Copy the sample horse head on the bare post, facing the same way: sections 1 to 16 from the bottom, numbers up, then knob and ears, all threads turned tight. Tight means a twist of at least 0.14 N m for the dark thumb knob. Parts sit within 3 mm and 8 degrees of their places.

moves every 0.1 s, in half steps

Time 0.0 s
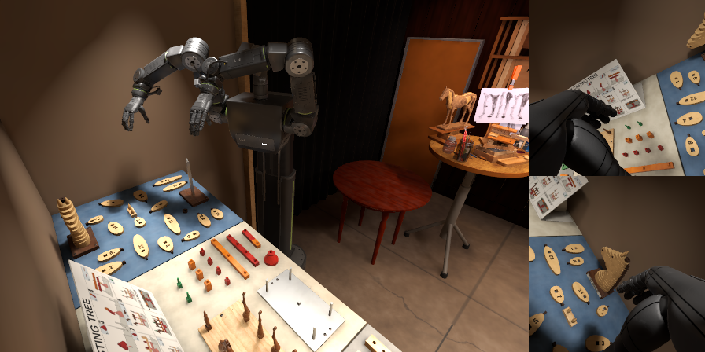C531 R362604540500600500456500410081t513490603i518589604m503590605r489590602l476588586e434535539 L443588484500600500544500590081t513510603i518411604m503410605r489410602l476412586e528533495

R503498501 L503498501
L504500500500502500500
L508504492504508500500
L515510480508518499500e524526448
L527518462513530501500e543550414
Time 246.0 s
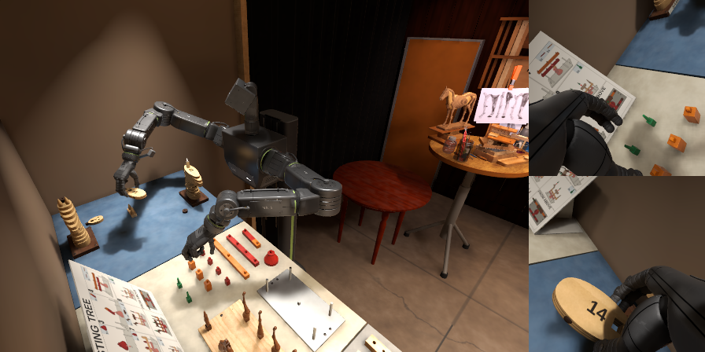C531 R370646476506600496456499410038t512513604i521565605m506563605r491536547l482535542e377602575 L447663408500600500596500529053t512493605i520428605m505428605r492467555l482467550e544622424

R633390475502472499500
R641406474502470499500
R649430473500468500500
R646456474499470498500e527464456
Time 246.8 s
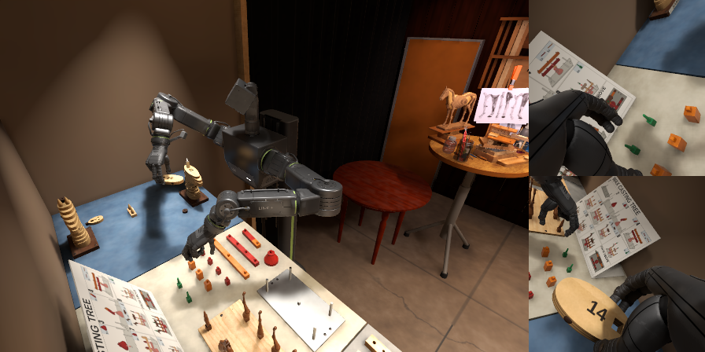C531 R407630469506600499481500402038t512513604i521565605m506563605r492536547l482535542e385590565 L448663407500600500596500529053t512493605i520428605m505428605r492467555l482467550e544622424

R507500501499498498500
hold
hold
B500500499
B498502491
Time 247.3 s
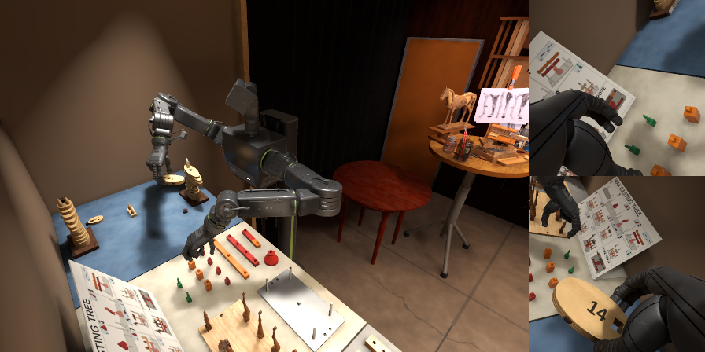C531 R408630469507600499481500402038t512513604i521565605m506563605r492536547l482535542e385590564 L447663408500600500596500529053t512493605i520428605m505428605r492467555l482467550e544622424

R500498504 B496505475
B493509457
B491513443
B490515435
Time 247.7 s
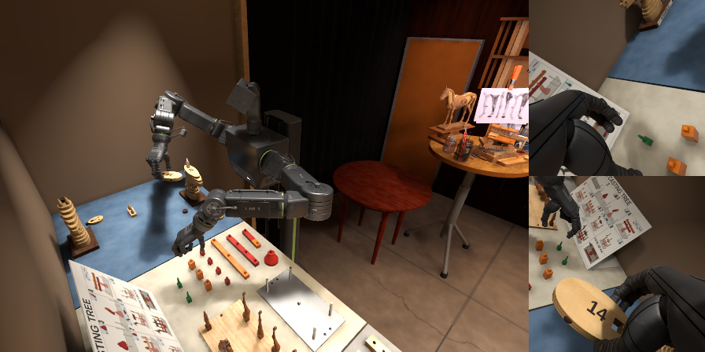C531 R404630478507600498471500404038t512513604i521565605m506563605r492536547l482535542e392590575 L437663413500600500598500519053t512493605i520428605m505428605r492467555l482467550e535622418

B489515432
B490514434
B491513442
B493510456
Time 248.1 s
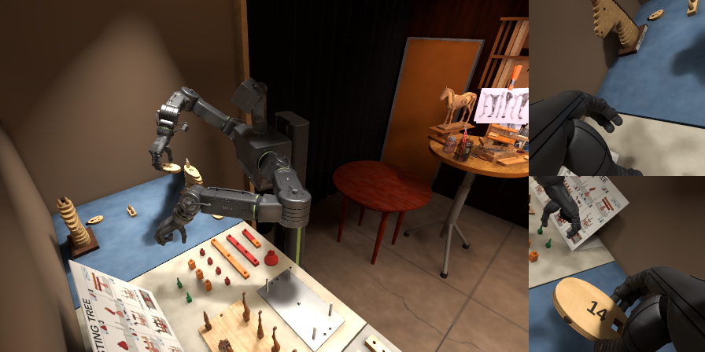C531 R400630494506600497454500411038t512513604i521565605m506563605r492536547l482535542e406590592 L420663424500600500600500500053t512493605i520428605m505428605r492467555l482467550e517622411

B495506473
B498503487
B497502485
B494504471
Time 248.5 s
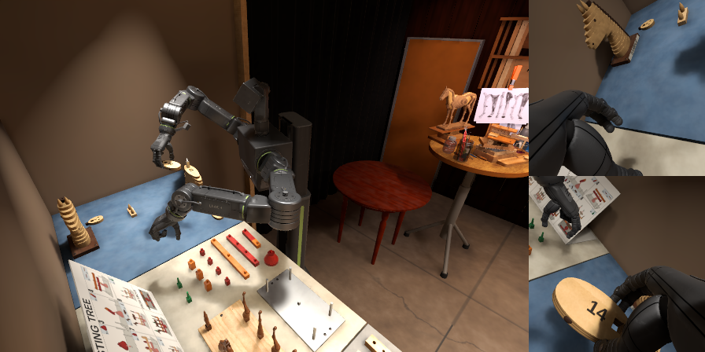C531 R399630499506600497448500414038t512513604i521565605m506563605r492536547l482535542e412590597 L415663428500600500600500494053t512493605i520428605m505428605r492467555l482467550e511622410

B490507453
B487509440
Rt502512498i498492499 B485510433
B485510432
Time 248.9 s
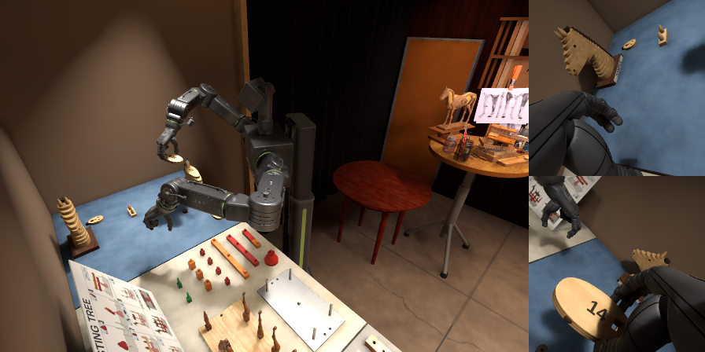C531 R400630515506600496435500424038t512513604i520565605m506563605r492536547l482535542e427590610 L404663442500600500598500479053t512493605i520428605m505428605r492467555l482467550e496622409

B487510436
B489508446
B491506460
B495503478
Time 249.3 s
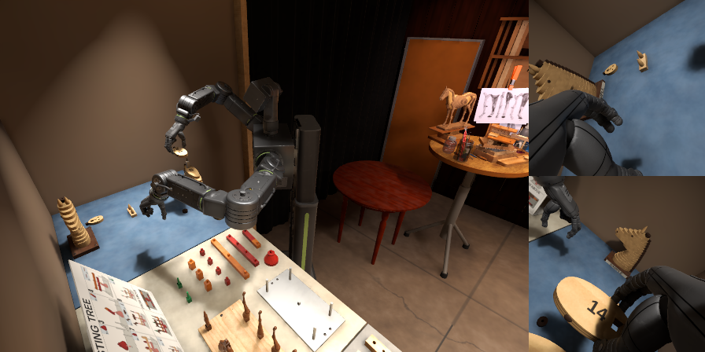C531 R402630531505600495424500435038t513513604i519566605m506563605r492536547l482535542e445590620 L395663458500600500593500464053t512493605i520428605m505428605r492467555l482467550e481622411

hold
hold
R499502503 B500500500
R502516506
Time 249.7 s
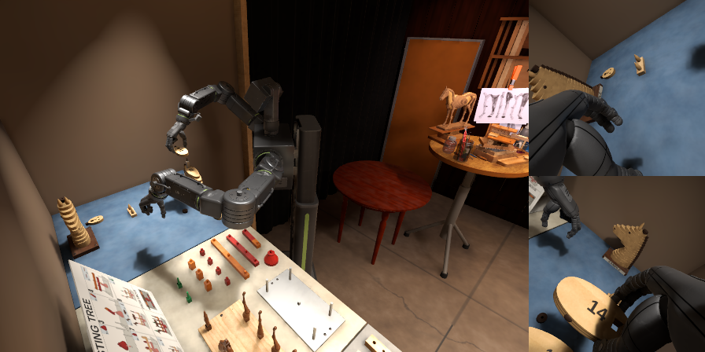C531 R402630532505600495423500436038t513513604i519566605m506563605r492536547l482535542e446590620 L394664460500600500593500462053t512493605i520428605m505428605r492467555l482467550e480622411

R503532507
R502546510500502500500
R498548512
R499534509t500512498i500493499
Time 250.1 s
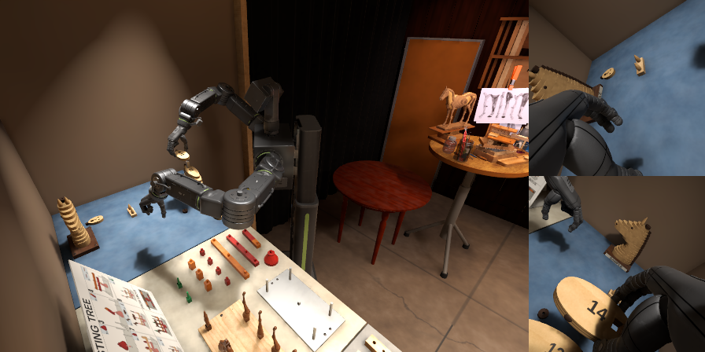C531 R402636533505600495423500436038t513513604i519566605m506563605r492536547l482535542e445592622 L395663460500600500593500462053t512493605i520428605m505428605r492467555l482467550e480622411

hold
hold
R503500501
hold
hold
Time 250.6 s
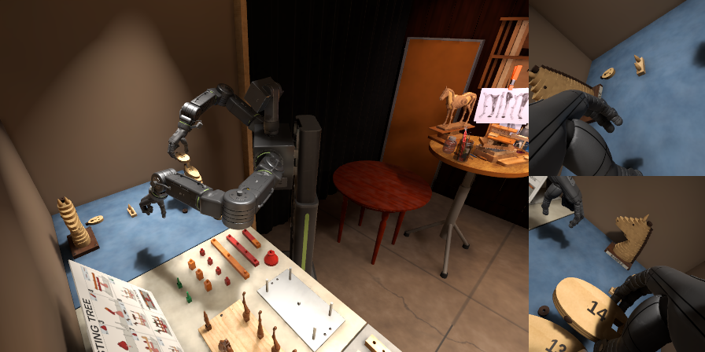C531 R402638534505600495423500437038t512513604i520566605m506563605r492536547l482535542e445593622 L395663460500600500593500462053t512493605i520428605m505428605r492467555l482467550e480622411

hold
R527506517496498502500t501515498i499491499m500494498
R545514529495498504500t502522495i499488498m499491497l500500501
R546522530495498504500t502524495i499487498m499490497e525506542
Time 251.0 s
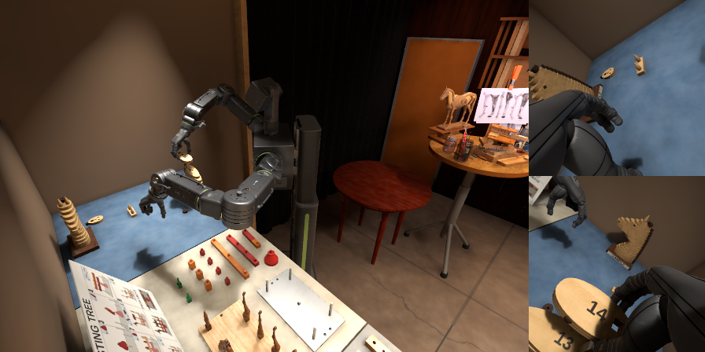C531 R406640536503600493423498436038t512514604i520565605m505562605r492536547l482535543e446594625 L395663459500600500593500462053t512493605i520428605m505428605r492467555l482467550e480622411

R530528520496498502500t502524494i499486497e513506525
R514532507m500490497
R505534502
R501534502
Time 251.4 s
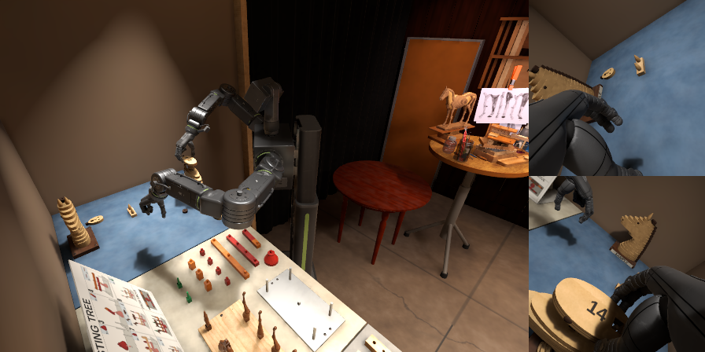C531 R408645537503600492424497435037t512514604i520565605m505562605r492536547l481535543e448595628 L395663460500600500593500462053t512493605i520428605m505428605r492467555l482467550e480622411

R503532501
R503522503
hold
hold
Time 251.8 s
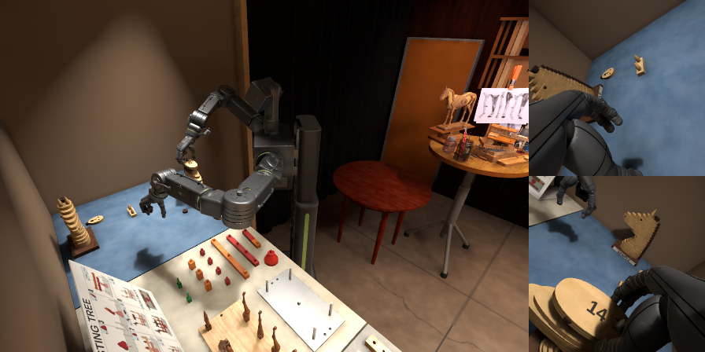C531 R408649538503600492424497435037t512514604i520565605m505562605r492536547l481535543e447596628 L395663460500600500593500462053t512493605i520428605m505428605r492467555l482467550e480622411

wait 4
R501498502
hold
hold
hold
R501520502
R501536502t502518496i499490498m500493498
R501536502t501506500i500497500m500498500
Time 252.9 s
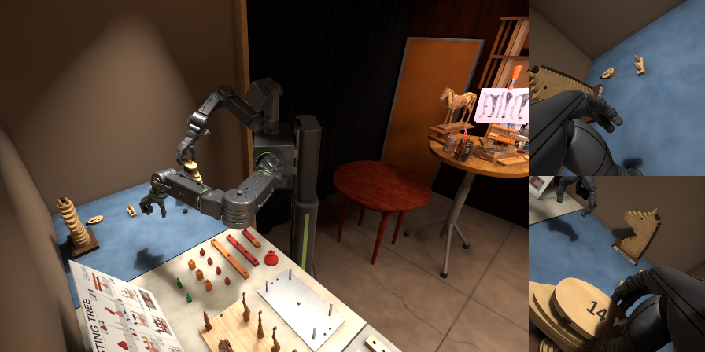C531 R408651538504600492424498436037t512514604i520565605m505562605r492536547l481535543e446597628 L395663460500600500593500462053t512493605i520428605m505428605r492467555l482467550e480622411

R501522502t500499500i500501500m500501500
Ri500501500
R503502503t499499500i500502500m500502500
Rt499499500i500502500m500503500
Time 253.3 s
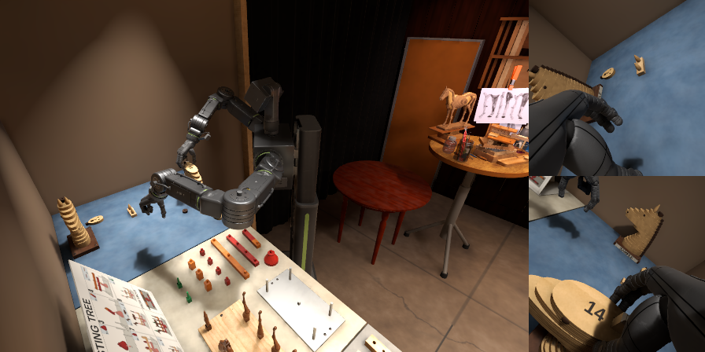C531 R408654538503600492424497435041t512511604i520567605m506564605r492536547l481535543e445599628 L395663460500600500593500462053t512493605i520428605m505428605r492467555l482467550e480622411

Rt500495500i500505500m500506500r500499501l500499501
Rt500494500i500507500m500508500
Ri500504500r500498505l500499502
Rt501498500r500499504l501498503
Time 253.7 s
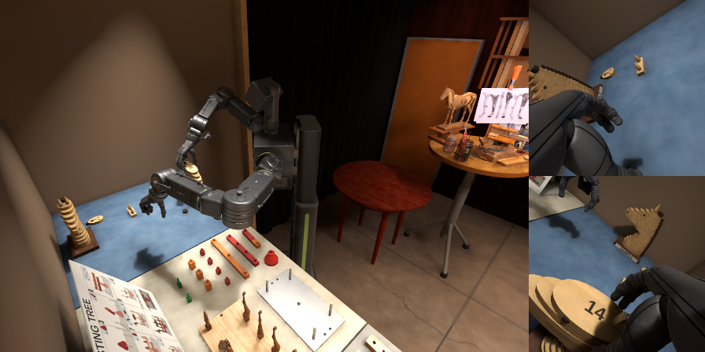C531 R408654538504600492424498435054t512506605i520573605m506571605r492535549l481534544e445599628 L395663460500600500593500462053t512493605i520428605m505428605r492467555l482467550e480622411

Rm500502500l501499505
Rr500500502
Rl500500503
Rr500500502
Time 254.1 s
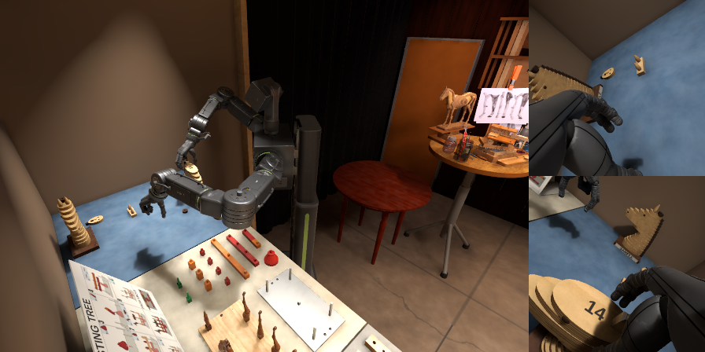C531 R408654538503600492424498435055t513505605i520573605m506573605r492534553l482533550e445599628 L395663460500600500593500462053t512493605i520428605m505428605r492467555l482467550e480622411

hold
Rr500500502
hold
Rr500500502
Rr500500501
R499488507t500498500i499503500m500503500
R490466517502500499500
R485452522t500498500
